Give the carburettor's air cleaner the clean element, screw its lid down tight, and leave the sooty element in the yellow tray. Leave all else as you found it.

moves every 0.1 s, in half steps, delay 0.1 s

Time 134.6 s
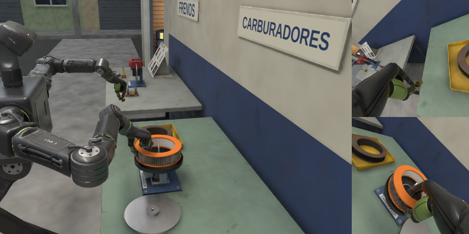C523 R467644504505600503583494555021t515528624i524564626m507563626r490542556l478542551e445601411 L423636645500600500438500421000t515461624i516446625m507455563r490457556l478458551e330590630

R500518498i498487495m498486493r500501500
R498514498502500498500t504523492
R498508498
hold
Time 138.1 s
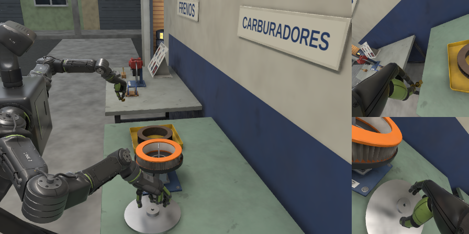C523 R481671460500600500599500514072t515503624i523590625m506590625r490540566l479539559e426608387 L423636645500600500438500421000t515461624i516446625m507455563r490457556l478458551e330590630

R500506500t501512501i500493501m500495500r500500499l500500499
R500510500t500504500i500497500m500498500r500499500l501500500
R500510500t500513500i500493501m500493500r500500498l500500499
R500510500t500498500i501500500m501500500r500500501l500500501
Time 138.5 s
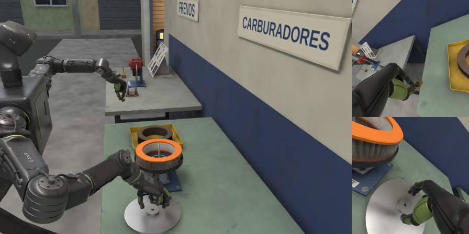C523 R482672460500600500599500514061t515510625i523585625m506587625r490540566l479539559e426608388 L423636645500600500438500421000t515461624i516446625m507455563r490457556l478458551e330590630

R500510500t500498500m501498500l500500501
R500510500i500502500r500500501
R500510498
R498510498
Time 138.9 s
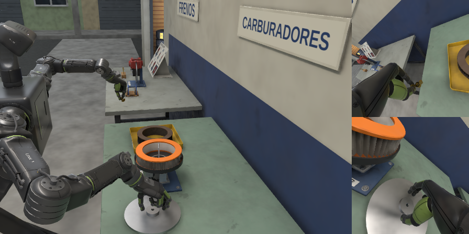C523 R482675460500600500599500514061t515509625i524585626m507585625r490540566l479539560e427609388 L423636645500600500438500421000t515461624i516446625m507455563r490457556l478458551e330590630

R498508498
R500508498
R500510498
R500510498
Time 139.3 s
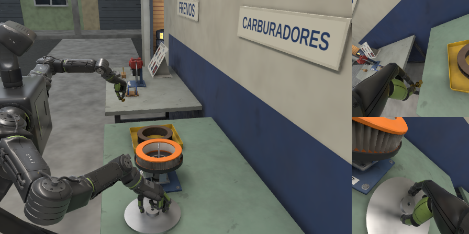C523 R482677460500600500599500514061t515509625i524585626m507585625r490540566l479539560e427610388 L423636645500600500438500421000t515461624i516446625m507455563r490457556l478458551e330590630

R498498498
R498498498
hold
hold
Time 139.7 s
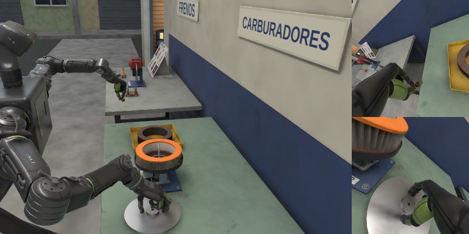C523 R482677460500600500599500514061t515509625i524585626m507584625r490540566l479539560e427611389 L423636645500600500438500421000t515461624i516446625m507455563r490457556l478458551e330590630

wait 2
Rt500505500i500496500m500495500
hold
Rm500495500
Rt500504500i500495500m500495500
Rt500504500i500495500m500495500
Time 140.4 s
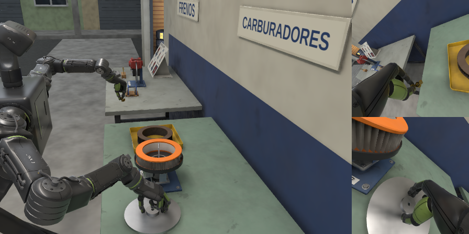C523 R482677460500600500599500514053t515512625i524581626m507580625r490540566l479539560e427611389 L423636645500600500438500421000t515461624i516446625m507455563r490457556l478458551e330590630

Rt500504500i500495500m500495500
Rt500504500i500494500m500495500
Rt500504500i500494500m500495500
Rt500499500i500494500m499500500
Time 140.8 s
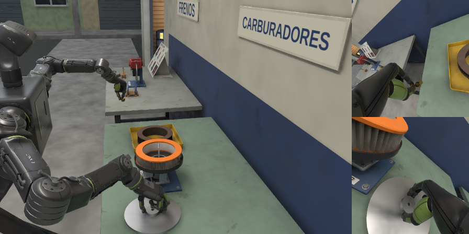C523 R482677460500600500599500514045t515515625i524575626m507575625r490540566l479539560e427611389 L423636645500600500438500421000t515461624i516446625m507455563r490457556l478458551e330590630

Rt500505499i500497499m500498499
Rt501516497i499493498m499493498r500500498l500500498
Rt502528494i499488497m500488496r500500497l501500497
Rt502530493i498486497m499486496
Rt502530493i498484497m500486496r500500497l501501497
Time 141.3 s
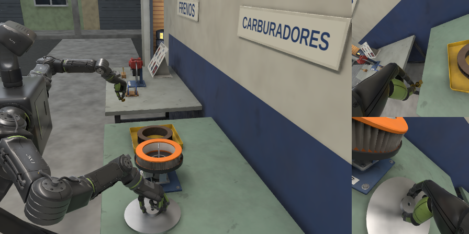C523 R482677460500600500599500514041t515517624i524572625m506573625r490540565l478539558e427611389 L423636645500600500438500421000t515461624i516446625m507455563r490457556l478458551e330590630

Ri498484496r500500497
Rl500500498
Rt503530492r500500497l500500498
R500496498
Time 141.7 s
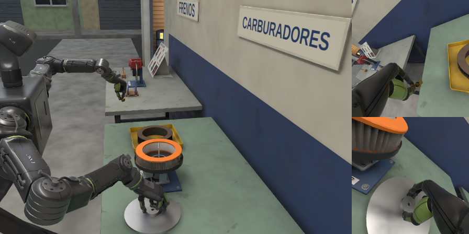C523 R482677460500600500599500514040t515517624i524571626m506572625r490540561l479540555e427611389 L423636645500600500438500421000t515461624i516446625m507455563r490457556l478458551e330590630

R500482498r500501497l500501498
R500462498
R500432498
R498410498m499486495r500501498l500501498
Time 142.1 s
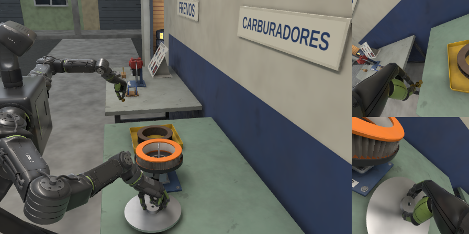C523 R482672460500600500599500514040t515517624i524572626m506572625r490541558l478541553e426609388 L423636645500600500438500421000t515461624i516446625m507455563r490457556l478458551e330590630

R500396500
R500390500
R500388500r499501499
R499390506
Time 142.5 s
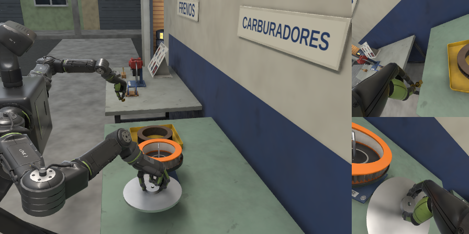C523 R482650460500600500599500514040t515517624i524572626m505572625r490542556l478542551e426602386 L423636645500600500438500421000t515461624i516446625m507455563r490457556l478458551e330590630

R500396526500496500500
R502410552498490500500
R502434577498482500500e551470555 Le500500500
R501458595500476500500e552474563
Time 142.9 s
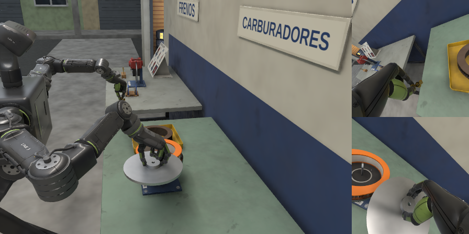C523 R482629469500600500598500520040t515517624i524572626m505572625r490542556l478542551e431595391 L423636645500600500438500421000t515461624i516446625m507455563r490457556l478458551e330590630

R502478603500474500500
R502486605502474500500
R500490605502474500500
R500490605502474500500
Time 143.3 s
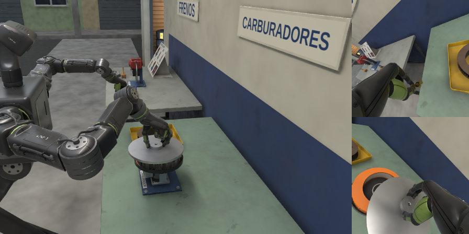C523 R483625492500600500592500539040t515517624i524572626m505572625r490542556l478542551e443592406 L423636645500600500438500421000t515461624i516446625m507455563r490457556l478458551e330590630

R500500601500476500500
R500514589500478500500
R499530557502486500500
R499538522
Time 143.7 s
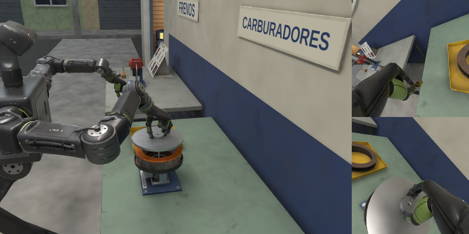C523 R484627513499600499584501554040t515517624i524572626m505572625r490542556l478542551e450592424 L423636645500600500438500421000t515461624i516446625m507455563r490457556l478458551e330590630

R498524502
hold
hold
hold
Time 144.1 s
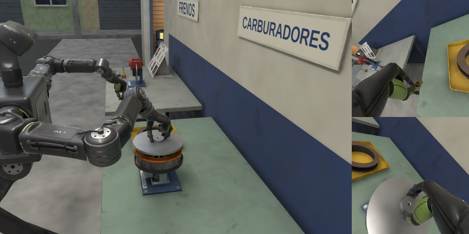C523 R484632515499600500584500555040t515517624i524572626m505572625r490542556l478542551e451595426 L423636645500600500438500421000t515461624i516446625m507455563r490457556l478458551e330590630

R500498498500500498500
R500502498
R500504498500500498500
R498506498
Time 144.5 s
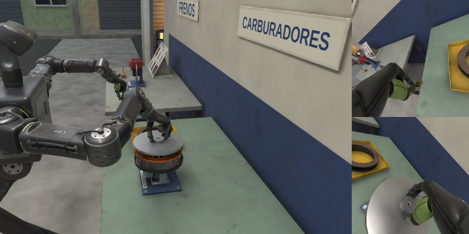C523 R484633515500600500584500555040t515517624i524572626m505572625r490542556l478542551e451595426 L423636645500600500438500421000t515461624i516446625m507455563r490457556l478458551e330590630

R498508498498500498500
R498508498
R500506498500500498500
R498508498
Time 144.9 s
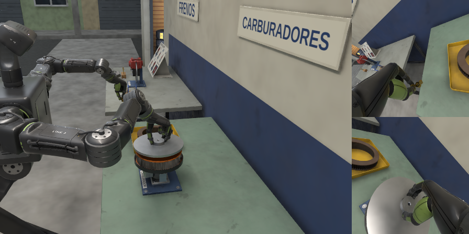C523 R484635515501600499584500555040t515517624i524572626m505572625r490542556l478542551e451596426 L423636645500600500438500421000t515461624i516446625m507455563r490457556l478458551e330590630

R497508496
R497506496
R500506498
R500508498
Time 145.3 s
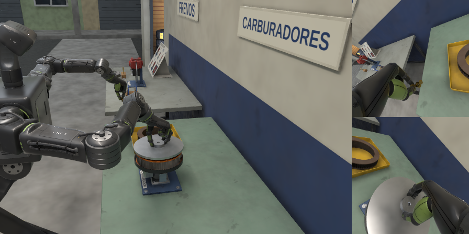C523 R484638515502600499584499555040t515517624i524572626m505572625r490542556l478542551e451597426 L423636645500600500438500421000t515461624i516446625m507455563r490457556l478458551e330590630

R498508498
R498508498
R498508498
R497508496
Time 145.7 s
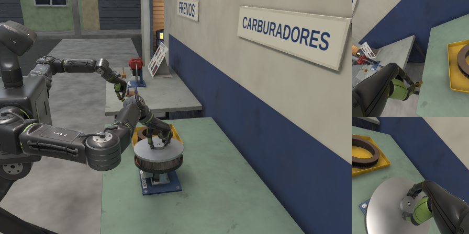C523 R484641515502600499584499555040t515517624i524572626m505572625r490542556l478542551e451598426 L423636645500600500438500421000t515461624i516446625m507455563r490457556l478458551e330590630

R497504496
hold
hold
R498504498t501517497i499491498m500492498 L510496474500504500500
R498506498t500502500i500499500m500499500 L523492450500510500500
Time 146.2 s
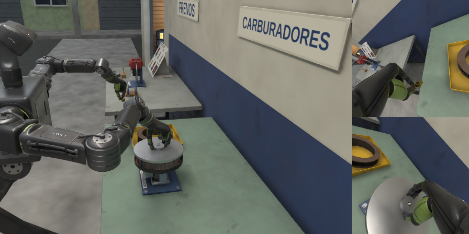C523 R484641515502600499584499555040t515517624i524572626m505572625r490542556l478542551e451599426 L422636645500600500438500421000t515461624i516446625m507455563r490457556l478458551e330590630

Rt500498500i500502500m500502500 L535490428500514500500
Rt500496500i500504500m500504500 L541490415500516500500
Rt500492500i500510500m500509500r500499502l500499501 L544490406500518500500
R499500496t501481499i500522499m500519499r500499504l500499504 L544490406500518500500
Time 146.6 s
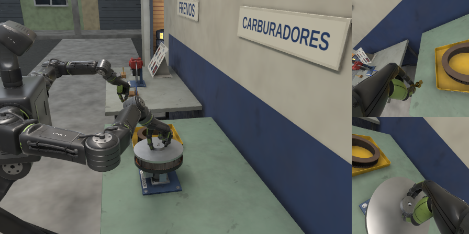C523 R484641515502600499584499555044t515515624i524574626m505575625r490542556l478542551e451599426 L430635630500600500431500427000t515460624i516446625m507455563r490457556l478458551e338595631

R499480496t501480499i500523498m501515499l500499503 L546490406500518500500
R497456492t501483499i499519498m501509500r500499506l501499505 L546488404500518500500
R494436473500504500500t500499500i500502500 L542488404500518500500
R494432448500508500500t500505501i500495501r500499504l500500503 L542490406500518500500e589524484
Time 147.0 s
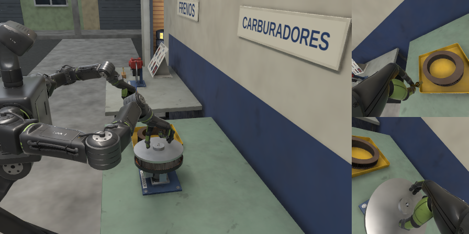C523 R484637515502600499584499555084t515496624i524598624m506591625r490541560l478540555e451597426 L440633610500600500422500438000t515460624i516446625m507455563r490457556l478458551e355604631

R492448424502516500500i500492501l500500502 L542490406500520500500
R490468408500524500500r500500502 L544488404500520500500
R489480403500526502500t500502500r500500502 L544490404500518500500
R489488401500524502500l501500501 L546492406500518500500
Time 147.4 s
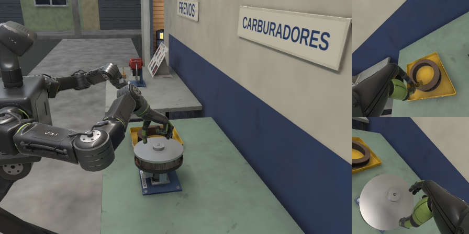C523 R482626500502600499590499544077t515500624i523592625m506592625r490540565l478540558e447592415 L450631589500600500414500450000t515460624i516446625m507455563r490457556l478458551e375609626

R491490400500524502500 L544490408500518498500
R491490400500524500500 L542490406500518498500
R489490401500524500500l500499501 L542488406500518500500e577498446
R487490401500524502500 L544490408500518500500e572492442
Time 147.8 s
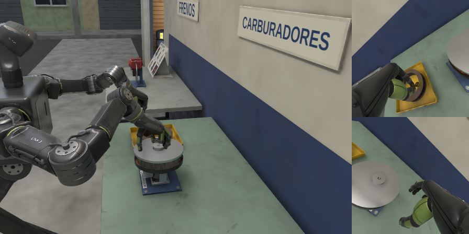C523 R480624478501600500596499527075t515502624i523592625m506592625r490540566l479540559e438591398 L460629569500600500408501462000t515460624i516446625m507455563r490457556l478458551e394611616

R489488403500522502500 L544490408500518498500e566492441
R489490405498522500500 L542490408500518498500e561492438
R489490405498522500500 L542490408500518500500e558490432
R488490411500522502500 L542490408498520500500e552488431
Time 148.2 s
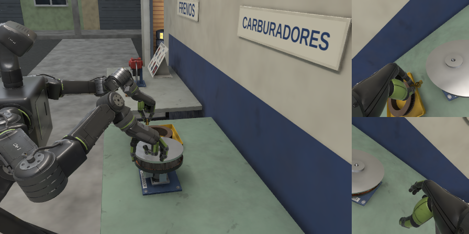C523 R478622456501600500600499509075t515502624i523592625m506592625r490540566l478539560e425592385 L470627548500600501403500475000t515461624i516446625m507455563r490457556l478458551e409609603

R491492429500518502500 L544492408498520498500
R492492451500512500500 L541498415500520498500
R496494476498506500500 L535510428500516498500
R497496494498502500500 L528520443498510498500
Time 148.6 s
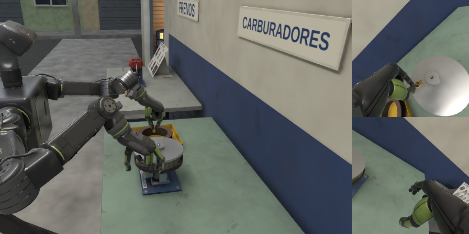C523 R476621440500600501600500496075t515502624i523592625m506592625r490540566l478539560e413592377 L480626528499600501400499490000t515461624i516446625m507455563r490457556l478458551e420607587

L513526470
L503526493
L496514503500500498500
R496498503
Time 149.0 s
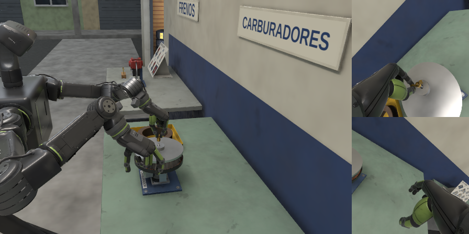C523 R476621439500600500600500495075t515502624i523592625m506592625r490540566l478539560e413592377 L484632520500600500400500495000t515461624i516446625m507455563r490457556l478458551e422609581

hold
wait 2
L498498502
hold
hold
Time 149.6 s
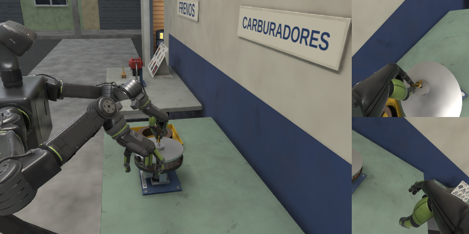C523 R476621439500600500600500495075t515502624i523592625m506592625r490540566l478539560e413592377 L484633520500600500400500495000t515461624i516446625m507455563r490457556l478458551e422610581

R497496505 L497498505
L497498507
hold
hold
R498498502
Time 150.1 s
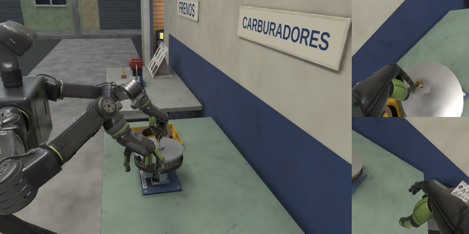C523 R476621440500600500600500495075t515502624i523592625m506592625r490540566l478539560e413592377 L484633520500600500400500495000t515461624i516446625m507455563r490457556l478458551e422610582

hold
L498496500
L496494499
L495494497
L495496497
hold
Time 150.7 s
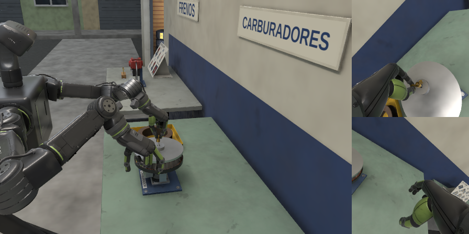C523 R476621440500600500600500495075t515502624i523592625m506592625r490540566l478539560e413592377 L484632519500600500400500495000t515461624i516446625m507455563r490457556l478458551e422610581

hold
hold
L498502502
L498506502
L496508503
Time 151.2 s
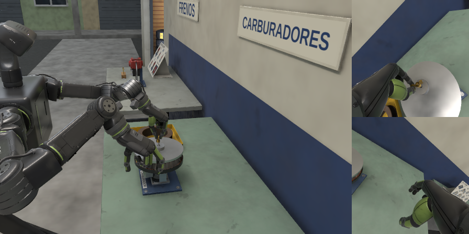C523 R476621440500600500600500495075t515502624i523592625m506592625r490540566l478539560e413592377 L484633519500600500400500495000t515461624i516446625m507455563r490457556l478458551e422610581

L496508501
L498510500
L498508500
L496506501
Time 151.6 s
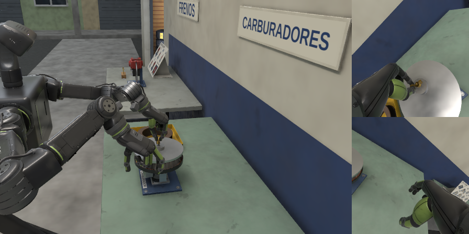C523 R476621440500600500600500495075t515502624i523592625m506592625r490540566l478539560e413592377 L484635519500600500400500495000t515460624i516446625m507455563r490457556l478458551e422611581

L496496501
hold
hold
hold
